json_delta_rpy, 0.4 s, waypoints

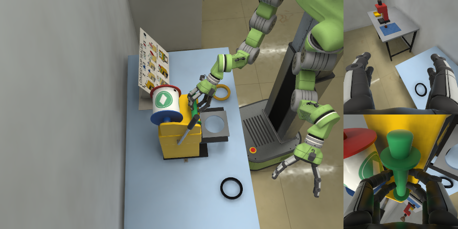R 563 92 353, 67 28 -69, -74 19 -64, 19, tips 18 -17 145, 18 18 145, -18 18 145, -18 -17 145. L 365 609 531, 57 58 -59, 71 -70 0, 126, tips 18 74 147, 18 -74 147, -18 -74 147, -18 74 147. Base. Camera 810 811 1667, -9 -48 -87, -95 30 -7

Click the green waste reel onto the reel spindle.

{"right": {"position": {"x": -1.6, "y": -4.8, "z": -0.7}, "rotation": {"roll": -0.6, "pitch": 0.1, "yaw": -0.5}, "grip": 0.17, "thumb": {"thumb_x": 0.0, "thumb_y": -1.1, "thumb_z": 0.0}, "index": {"index_x": 0.0, "index_y": 1.2, "index_z": 0.1}, "middle": {"middle_x": 0.0, "middle_y": 1.2, "middle_z": 0.1}, "ring": {"ring_x": 0.0, "ring_y": -1.6, "ring_z": 0.3}}, "left": {"position": {"x": -0.3, "y": -0.1, "z": 0.2}, "rotation": {"roll": 0.1, "pitch": 0.0, "yaw": 0.0}, "middle": {"middle_x": 0.0, "middle_y": -0.1, "middle_z": 0.0}}, "base": {"forward": 0.1, "left": 0.1, "turn_left": 0.0}}
